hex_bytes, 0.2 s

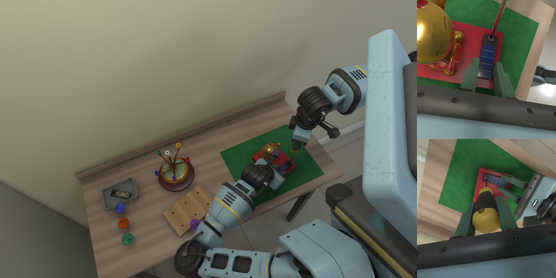R 246 790 471, -2 100 1, -42 0 -91, 33. L 203 943 437, 53 73 43, 61 2 -79, 25. Base. Camera 1769, -6 84 53, 100 7 0

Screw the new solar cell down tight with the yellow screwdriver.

8027F5800822803D41DCF800800800800800800D30800800800
